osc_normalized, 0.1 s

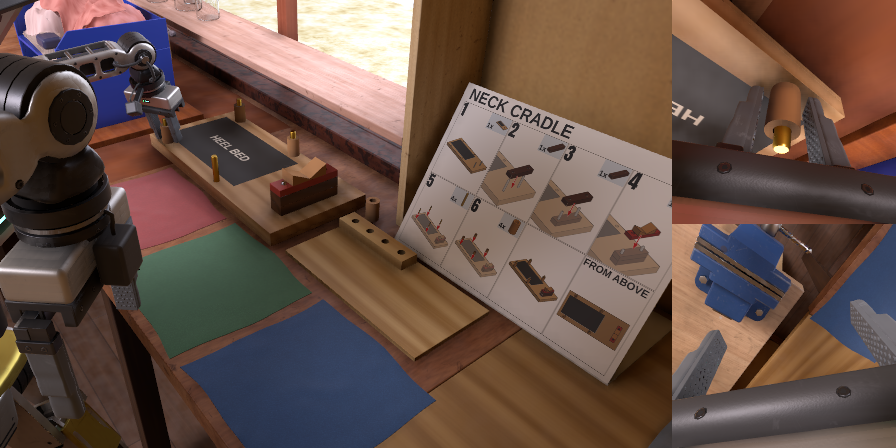R 302 -159 1156, 0 0 -100, 0 100 0, 110. L 61 687 935, 9 24 -97, -95 31 -1, 36. Base. Camera 520 -501 1517, -6 83 -56, 100 8 1

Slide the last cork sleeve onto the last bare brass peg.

[0.000, 0.000, 0.000, 0.000, 0.000, 0.000, -1.00, 0.000, 0.000, 0.044, 0.000, 0.000, 0.000, 0.34, 0.000, 0.000, 0.000]
